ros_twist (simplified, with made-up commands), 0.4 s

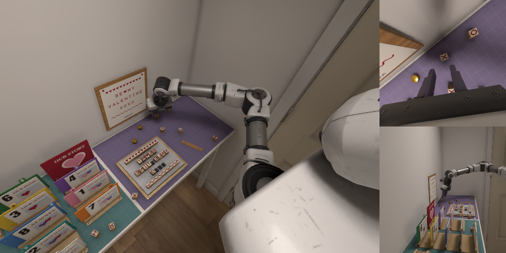R 832 -12 71, 28 -4 -96, -16 -99 0, 32. Base. Camera 218 287 780, 50 -43 -75, -52 -85 14

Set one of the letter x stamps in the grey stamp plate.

twist: {linear: {x: 0.054, y: -0.026, z: -0.041}, angular: {x: -0.01, y: -0.01, z: 0.28}}
gripper: {position: 0.032}
cmd_vel: {linear: {x: 0.000, y: 0.000}, angular: {z: 0.000}}
